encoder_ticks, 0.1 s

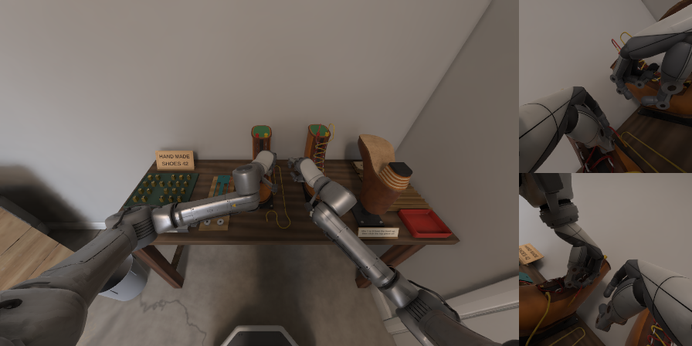R joints 15 29 -29 114 -1 -26 31, 673 -129 148, 69 33 -64, 55 34 77, 5, tips 17 36 122, 18 67 124, 7 47 80, -11 43 71. L joints 49 27 -65 101 -9 -57 72, 702 -54 136, 51 -21 -83, -76 33 -55, 0, tips 18 -42 123, 20 -58 125, 7 -49 68, -11 -46 60. Torso joints 672. Base. Head 0 42. Camera 139 -1 617, 74 0 -67, 0 -100 0
2224,2379,1715,3341,2036,1748,2397,5,17,36,122,18,67,124,7,47,80,-11,43,71,2608,2358,1309,3199,1948,1403,2866,0,18,-42,123,20,-58,125,7,-49,68,-11,-46,60,672,0,0,2048,2048,2525

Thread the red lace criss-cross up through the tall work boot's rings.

2244,2448,1651,3349,2002,1787,2319,5,17,35,122,18,66,124,6,47,80,-11,44,72,2703,2420,1259,3222,2167,1453,2737,0,19,-51,120,20,-49,121,7,-48,68,-11,-46,61,672,0,0,2048,2048,2525
